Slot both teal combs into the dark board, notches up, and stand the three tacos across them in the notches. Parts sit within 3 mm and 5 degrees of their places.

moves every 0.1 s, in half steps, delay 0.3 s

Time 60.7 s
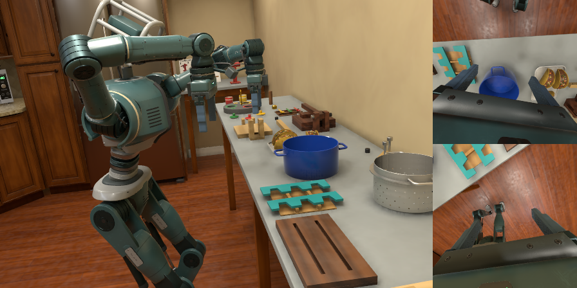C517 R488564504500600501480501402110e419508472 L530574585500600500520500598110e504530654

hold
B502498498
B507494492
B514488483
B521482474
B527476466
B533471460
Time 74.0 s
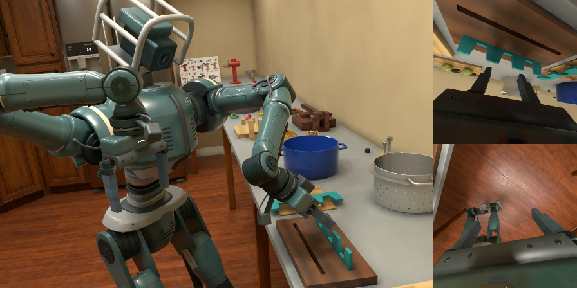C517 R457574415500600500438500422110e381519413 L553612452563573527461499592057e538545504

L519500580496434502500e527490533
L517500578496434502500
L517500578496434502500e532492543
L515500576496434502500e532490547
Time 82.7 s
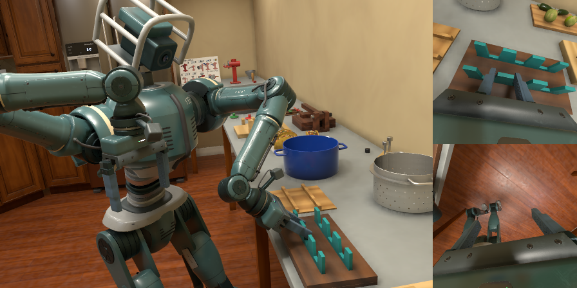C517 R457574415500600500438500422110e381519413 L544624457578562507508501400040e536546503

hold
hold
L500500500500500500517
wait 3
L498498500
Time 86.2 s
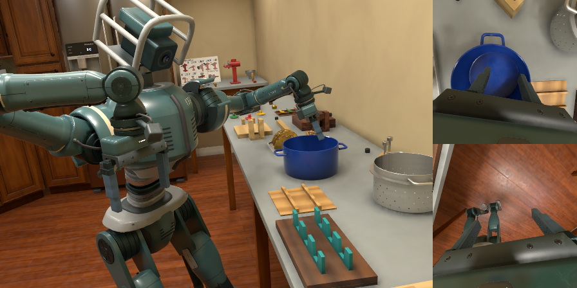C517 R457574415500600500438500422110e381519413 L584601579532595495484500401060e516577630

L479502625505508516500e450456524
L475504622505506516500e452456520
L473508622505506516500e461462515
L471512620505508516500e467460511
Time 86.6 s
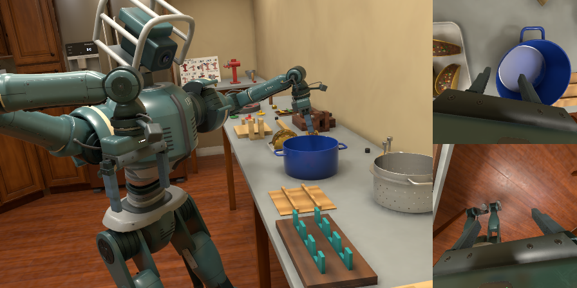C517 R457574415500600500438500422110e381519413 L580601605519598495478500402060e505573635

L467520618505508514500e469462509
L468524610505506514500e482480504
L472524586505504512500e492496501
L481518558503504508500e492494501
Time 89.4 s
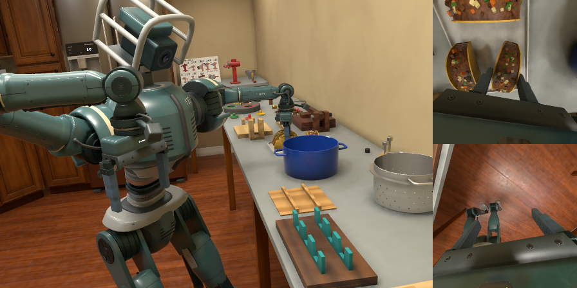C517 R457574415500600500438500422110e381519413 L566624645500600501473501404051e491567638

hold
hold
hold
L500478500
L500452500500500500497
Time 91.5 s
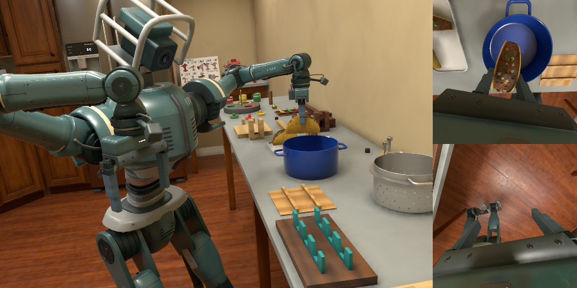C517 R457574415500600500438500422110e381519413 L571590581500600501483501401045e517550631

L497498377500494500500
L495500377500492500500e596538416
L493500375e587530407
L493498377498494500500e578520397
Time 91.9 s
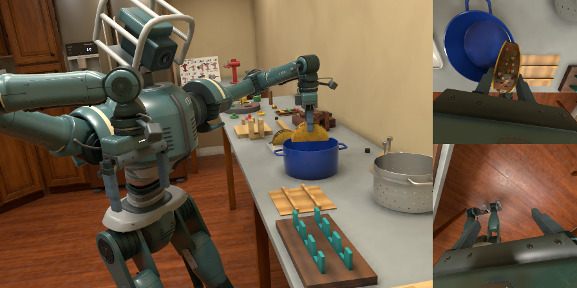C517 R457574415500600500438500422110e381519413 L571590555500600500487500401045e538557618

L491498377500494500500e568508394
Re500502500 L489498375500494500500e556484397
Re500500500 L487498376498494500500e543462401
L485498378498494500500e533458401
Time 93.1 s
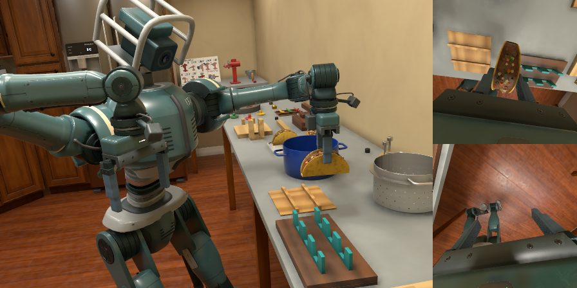C517 R457574415500600500438500422110e381519413 L561589477500600501501501400045e562551550

L476522383498494500500
L476536387498494500500
L476550391498496500500
L479556404498496500500
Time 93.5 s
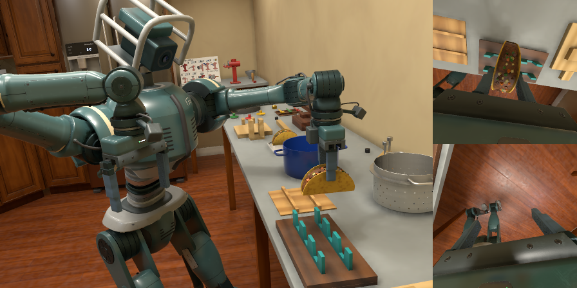C517 R457574415500600500438500422110e381519413 L556591452500600500505500400045e555551526

L486554436
L495548471
L501530494
hold
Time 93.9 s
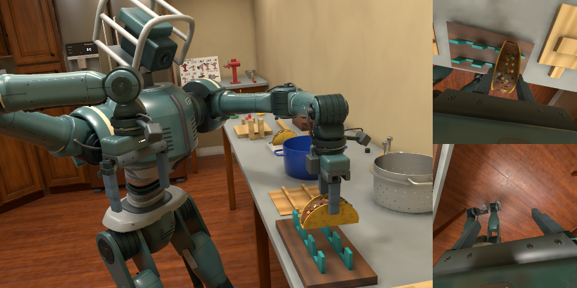C517 R457574415500600500438500422110e381519413 L551602433500600500508500400045e542554507

L502500500
hold
hold
L498518500502500500500
L498536498
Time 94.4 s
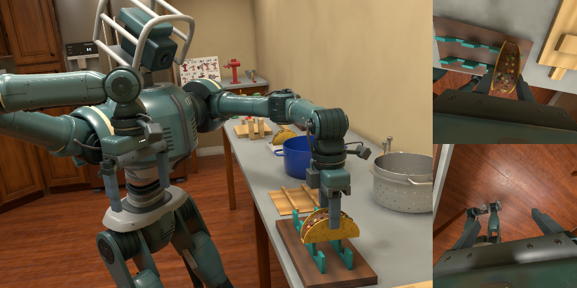C517 R457574415500600500438500422110e381519413 L551606432500600499508499400045e542556507

L498548498
L500548500
L500538500
L500526500
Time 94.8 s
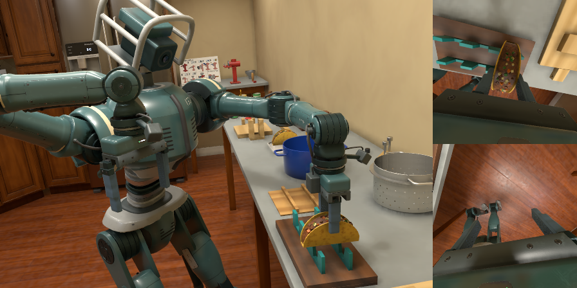C517 R457574415500600500438500422110e381519413 L551611432500600500508500400045e541559506

L500512500
hold
hold
hold
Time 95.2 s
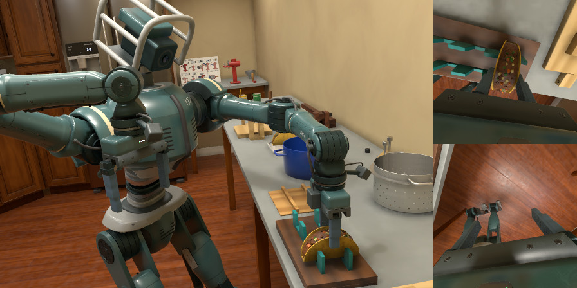C517 R457574415500600500438500422110e381519413 L551618432500600500508500400045e541562506

L500502500502498500510
hold
hold
hold
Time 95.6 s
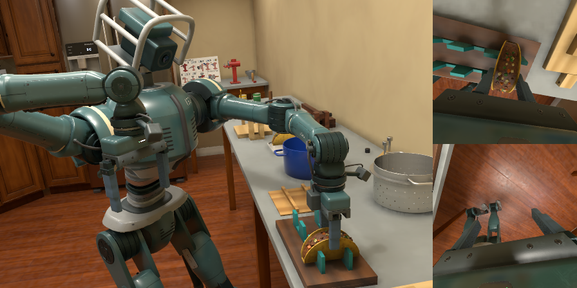C517 R457574415500600500438500422110e381519413 L551618432500600500508501400045e541562506

L500488500
L500466502
L506446521500496500505
L519438554500490500500
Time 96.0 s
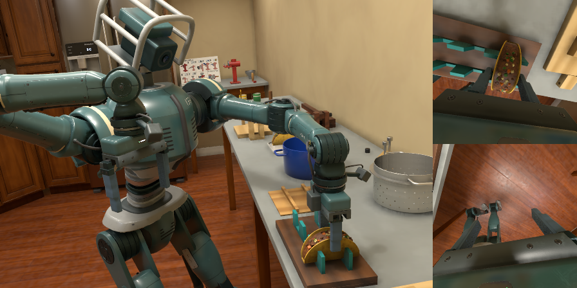C517 R457574415500600500438500422110e381519413 L551618432500600501508501400055e541562506

L532444587500484500500
L539460606500480500500
L540474616500480500500
L539486620500478502500
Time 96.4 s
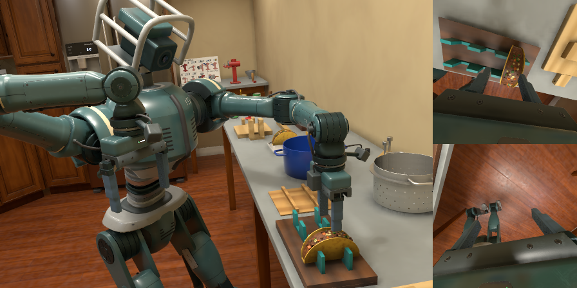C517 R457574415500600500438500422110e381519413 L554606442500600501515501401060e549557516

L539492622500478502500
L539498622502478500500
L537500622502478500500
L537502622502476502500
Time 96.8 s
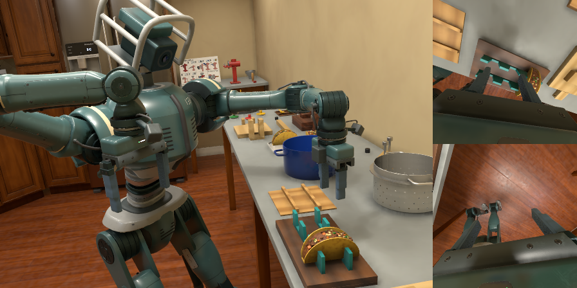C517 R457574415500600500438500422110e381519413 L563602466500600500530500405060e561556541

L537500622502476502500
L537500620502478500500
L533500619500478500500
L533500621500478500500
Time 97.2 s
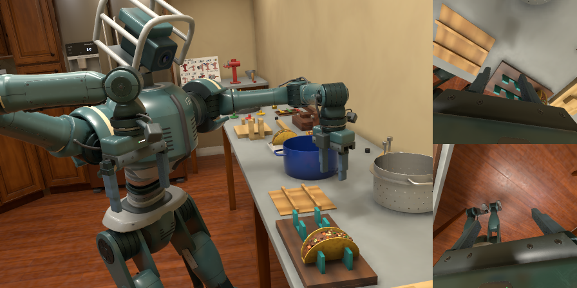C517 R457574415500600500438500422110e381519413 L571602492500600500546500411060e563558565

L531500621502478500500
L529500621502478500500
L525500621500476500500
L525500623500476500500
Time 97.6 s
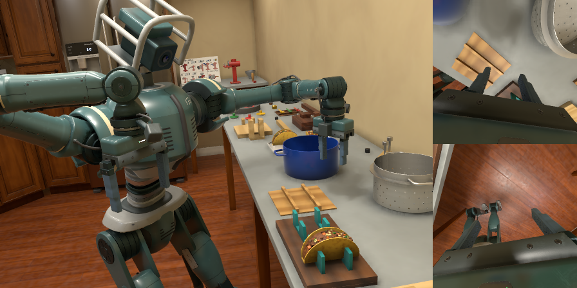C517 R457574415500600500438500422110e381519413 L578602517500600500559500419060e558559588

L523500623500478500500
L523500623502478500500
L521500622502476500500
L521500624500476500500
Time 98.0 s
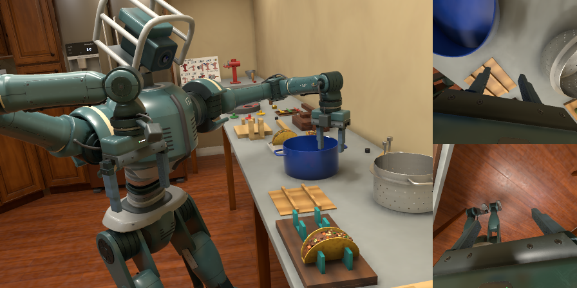C517 R457574415500600500438500422110e381519413 L583602543500600500572500431060e548559608

L519500624500478500500
L517498624500476500500
L513498622502476500500e448500539
L511500623502476500500e451502534
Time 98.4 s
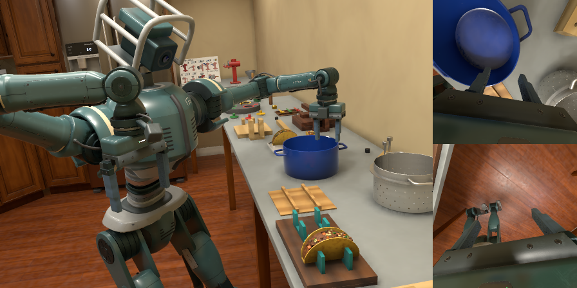C517 R457574415500600500438500422110e381519413 L588602569500600500583500444060e535558621

L511500623500478500500e455504528
L509500625500476500500e458502524
L507502625502476500500e466502517
L507502625502476498500
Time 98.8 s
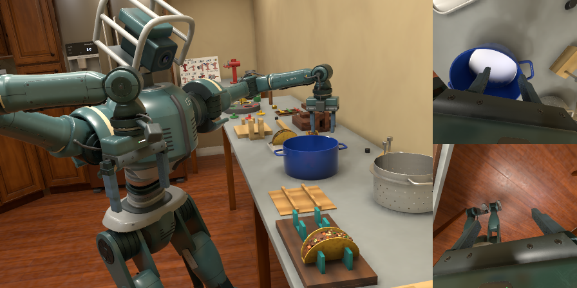C517 R457574415500600500438500422110e381519413 L590601595500600500591500459060e524558628

L507506625500476498500
L507510625500476500500
L505516621502476500500
L505522619502478500500
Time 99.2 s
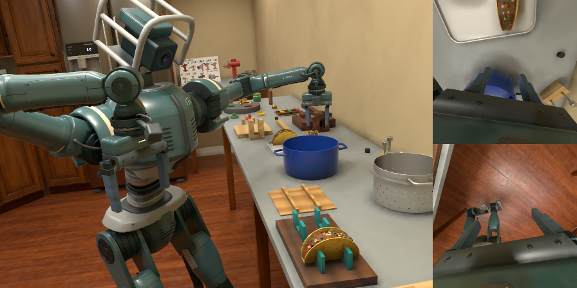C517 R457574415500600500438500422110e381519413 L592602621500600500597500476060e518558631

L505522601502482498500
Re500498500 L503518573502486498500e515508493
L502512542502492500500
L503506516500496500500
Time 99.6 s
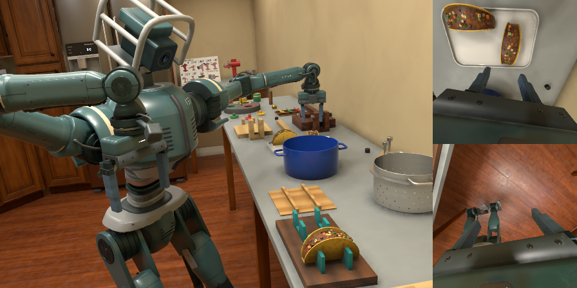C517 R457574415500600500438500422110e381519413 L593606646500600500600500491060e520557631

hold
hold
hold
hold
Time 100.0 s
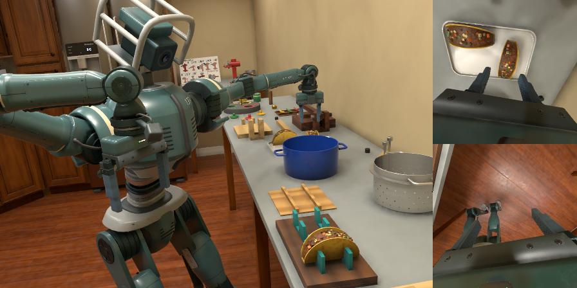C517 R457574415500600500438500422110e381519413 L593607651500600500600500496060e521558630

L504520500
L508542501
L510556501500498500500
L508560501
L504554500
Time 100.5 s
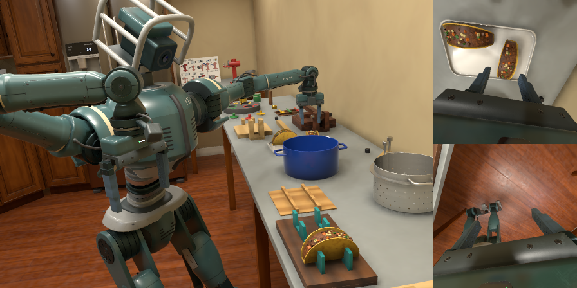C517 R457574415500600500438500422110e381519413 L594612651500600500600500496060e522558629

L502542502
L500522500
L500508500
hold
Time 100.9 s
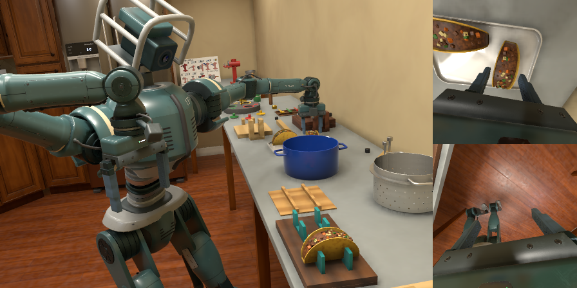C517 R457574415500600500438500422110e381519413 L595623652500600500600500496060e524559628

L500500500500500498497
L500500500500500498496
L500498500500500500500
L500498500500500500497
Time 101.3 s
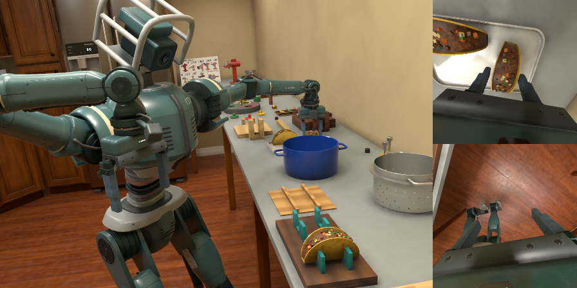C517 R457574415500600500438500422110e381519413 L595624652500600500600500496058e524559628

hold
L500500500500500500497
hold
L500500500500500500497
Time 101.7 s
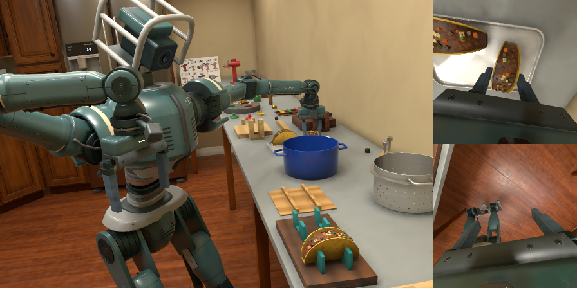C517 R457574415500600500438500422110e381519413 L595624652501600500600499496053e523559629

hold
L500500500500500500497
hold
hold
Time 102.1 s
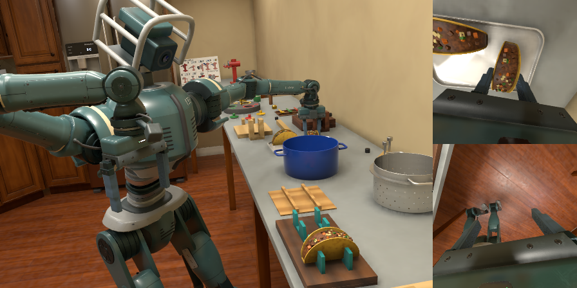C517 R457574415500600500438500422110e381519413 L595624652501600500600499496048e524559629

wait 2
L500478500
L500450498
L498416496
L499392490500502500500e498496502
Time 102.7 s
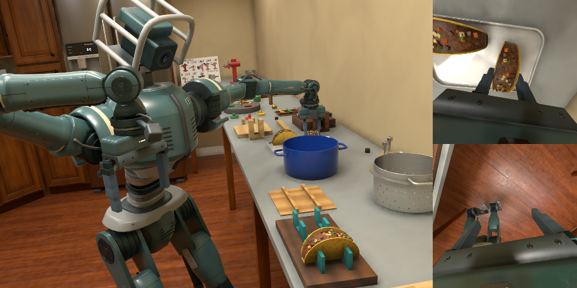C517 R457574415500600500438500422110e381519413 L595623652501600500600499496046e523559629

L497392462500508500500e498498502
L497408427500516500500
L495430401500522502500
L494448385500524502500
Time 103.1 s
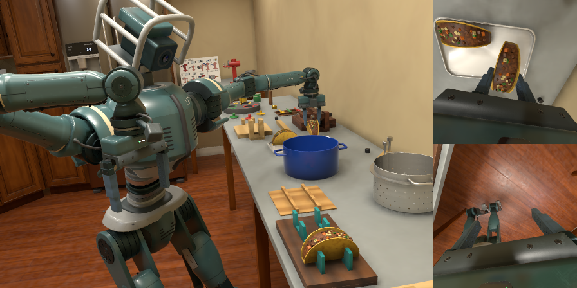C517 R457574415500600500438500422110e381519413 L595605650501600500600499495046e522558629

L493468375500526500500
L492484371500526500500
L490494371498526502500
L490500369498528502500e525506488
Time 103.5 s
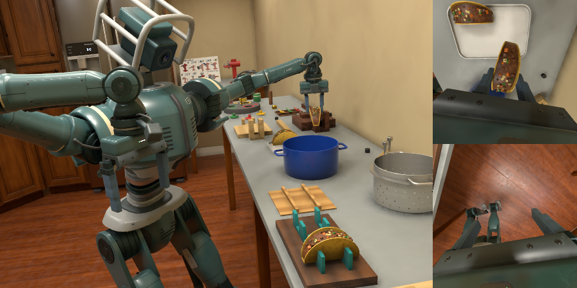C517 R457574415500600500438500422110e381519413 L594591629501600501598499480046e521557630

L490502369498528502500e532508483
L488500370498528500500
L486500370498526500500
L484500370500526500500
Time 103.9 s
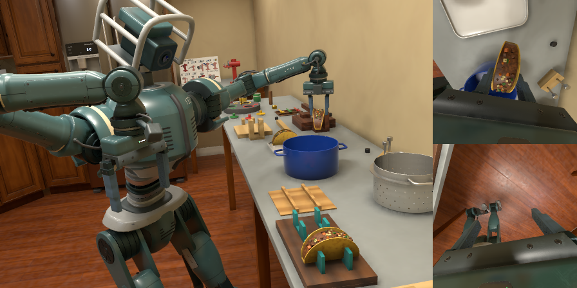C517 R457574415500600500438500422110e381519413 L591590602501600501592500461046e525558627

L481500372500526502500
L479500374500526502500
L475498373498526500500
L473498375498526500500
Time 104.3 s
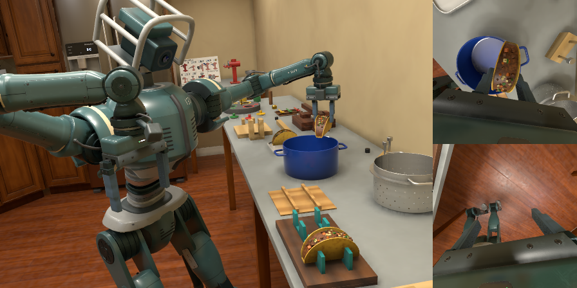C517 R457574415500600500438500422110e381519413 L588590575501600501583500445046e535557621

L471500375500526500500e556494431
L471500375500526500500e557494425
L471498375498526500500e554494418
L467500377498526500500e550496410
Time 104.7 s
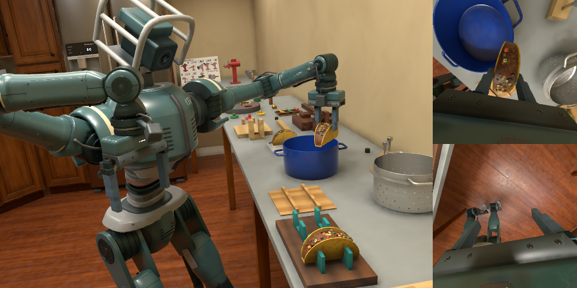C517 R457574415500600500438500422110e381519413 L583590549500600500571500430046e547557608

L465498376500526500500e545492406
L463498378500524500500e539492399
L461498378500524500500
L459500380498524502500e524488394
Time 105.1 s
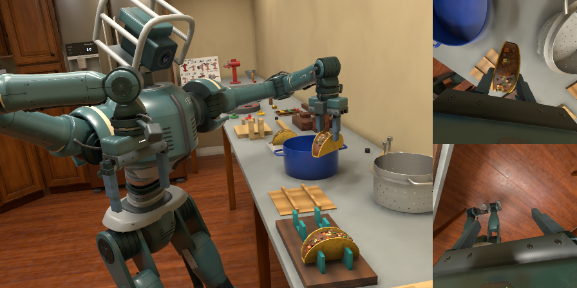C517 R457574415500600500438500422110e381519413 L576590523501600500557500418046e558556589

L457500380500526502500e514474391
L459498380498524500500
L459502380498524498500
L458508382498524500500
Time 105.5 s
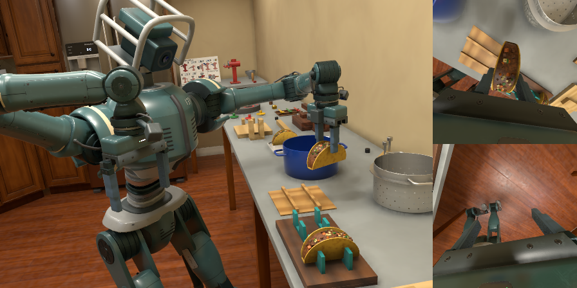C517 R457574415500600500438500422110e381519413 L568590497500600500541500409046e563553566

L456522384500524500500
L456536388500522500500
L459548394498522500500
L464556406498520500500
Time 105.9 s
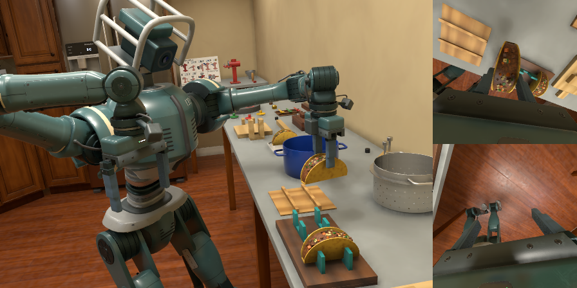C517 R457574415500600500438500422110e381519413 L559591472500600500524500403046e561551542

L476556438498514500500
L489550471
L501530492
hold
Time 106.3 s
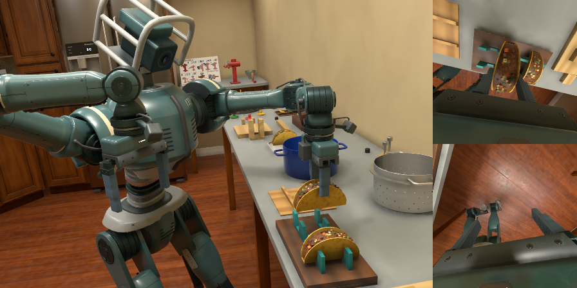C517 R457574415500600500438500422110e381519413 L550601451500600500509500400046e554556524

hold
hold
L500516502500500498500
L500534500
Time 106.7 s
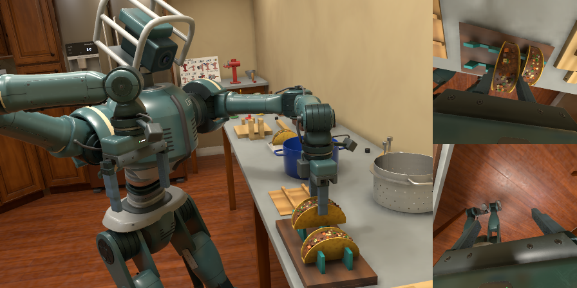C517 R457574415500600500438500422110e381519413 L549606449500600499508500400046e554558524

L500546500
L500544500
L500536500
L502524500
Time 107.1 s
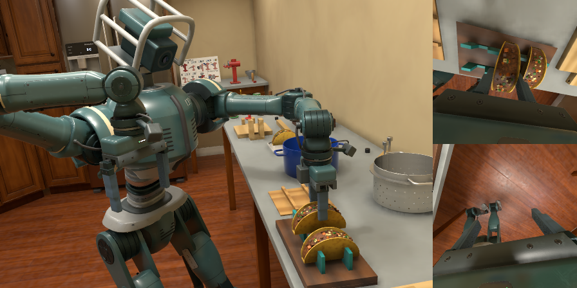C517 R457574415500600500438500422110e381519413 L549612449501600500508500400046e554561524

L500510500
hold
hold
hold
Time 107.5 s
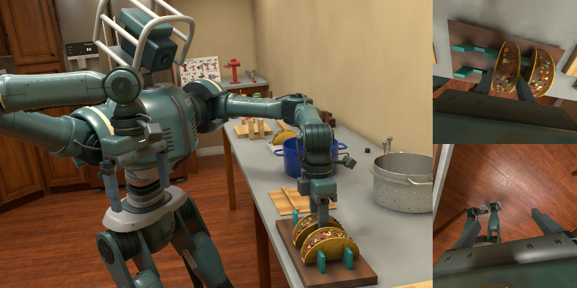C517 R457574415500600500438500422110e381519413 L549618449501600500508500400046e554563524

L500502500500500500509
hold
hold
hold
L500486502
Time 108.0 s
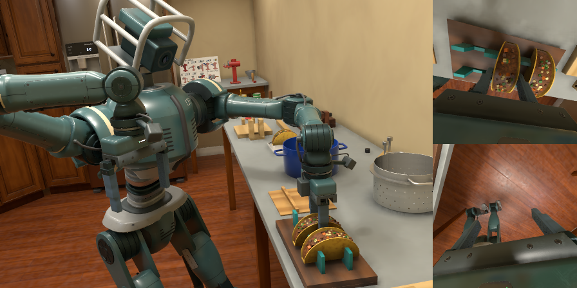C517 R457574415500600500438500422110e381519413 L549618449501600500508499400055e554563524

L502464504
L506446525498500500505
L515440560
L524446593500500500500
L528460611
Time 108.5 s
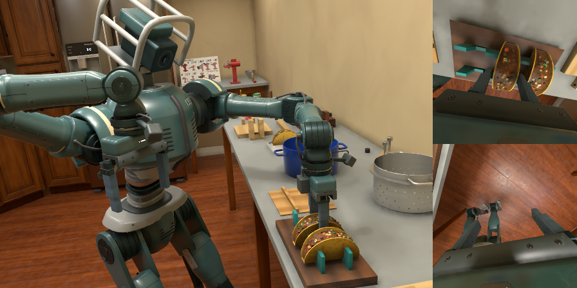C517 R457574415500600500438500422110e381519413 L550613450501600499508499400055e555560526

L529478621
L527490625
L527496627
L527500627
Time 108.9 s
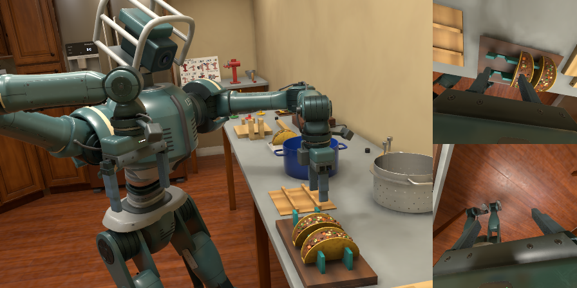C517 R457574415500600500438500422110e381520413 L555603469501600499508498400060e562557547

L527500627
L525502627e477500624
L524502629e463494623
L523502627
